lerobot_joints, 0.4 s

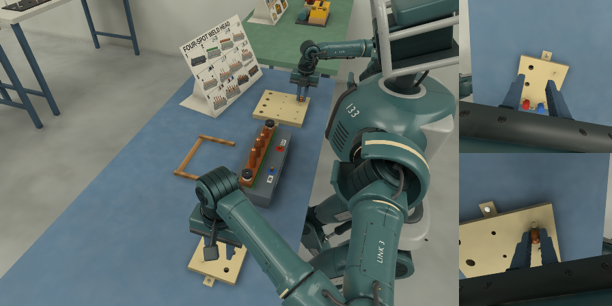R joints 118 102 -121 127 -96 91 -63, 288 -418 36, 0 0 -100, -100 0 0, 15. L joints 113 90 -102 122 -85 100 -58, 329 402 121, 0 1 -100, 100 1 0, 35. Torso joints 349. Base. Camera 184 723 736, 26 -69 -68, -94 -35 -1
{"right_j1.pos": 117.7, "right_j2.pos": 102.0, "right_j3.pos": -120.5, "right_j4.pos": 127.5, "right_j5.pos": -96.3, "right_j6.pos": 90.9, "right_j7.pos": -63.1, "right_grip.pos": 14, "left_j1.pos": 112.9, "left_j2.pos": 90.2, "left_j3.pos": -101.7, "left_j4.pos": 121.7, "left_j5.pos": -84.6, "left_j6.pos": 100.0, "left_j7.pos": -57.8, "left_grip.pos": 32, "t1.pos": 349.0, "forward.pos": 0.0, "left.pos": 0.0, "turn_left.pos": 0.0}

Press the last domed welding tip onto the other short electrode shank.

{"right_j1.pos": 119.0, "right_j2.pos": 101.3, "right_j3.pos": -116.7, "right_j4.pos": 128.1, "right_j5.pos": -93.1, "right_j6.pos": 94.9, "right_j7.pos": -62.1, "right_grip.pos": 0, "left_j1.pos": 112.9, "left_j2.pos": 90.2, "left_j3.pos": -101.7, "left_j4.pos": 121.6, "left_j5.pos": -84.6, "left_j6.pos": 100.0, "left_j7.pos": -57.8, "left_grip.pos": 32, "t1.pos": 349.0, "forward.pos": 0.0, "left.pos": 0.0, "turn_left.pos": 0.0}
